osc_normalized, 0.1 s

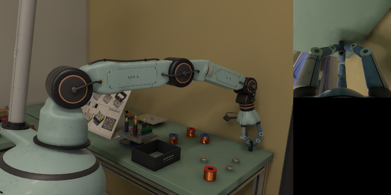R 684 -281 40, 15 -16 -98, 97 -16 17, 13, tips 0 -15 146, 12 7 146, -12 7 146. Base. Camera -478 -728 472, 72 66 -22, 68 -73 5

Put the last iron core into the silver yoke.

[0.000, 0.000, 0.000, 0.000, 0.000, 0.000, 1.00, 0.000, 0.000, 0.000, 0.000, 0.000, 0.000, 0.000, 0.000, 0.000, 0.000, 0.000, 0.000]
